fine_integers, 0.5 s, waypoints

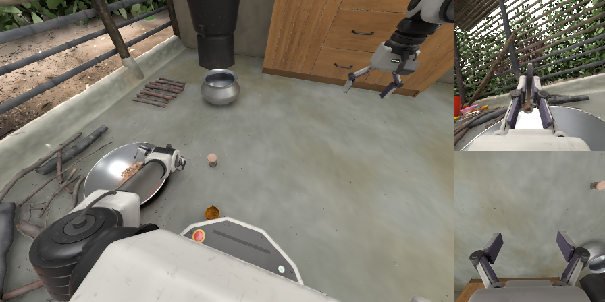R 679 -248 624, 0 0 -100, 0 100 0, 96. L 454 629 249, -19 81 56, 88 39 -27, 10. Camera 124 25 902, 57 19 -80, 32 -95 0
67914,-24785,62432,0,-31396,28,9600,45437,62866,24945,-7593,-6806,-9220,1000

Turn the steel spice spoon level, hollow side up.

67910,-24786,62437,-4,-31402,27,9600,45384,62862,24846,-7632,-6870,-9197,726
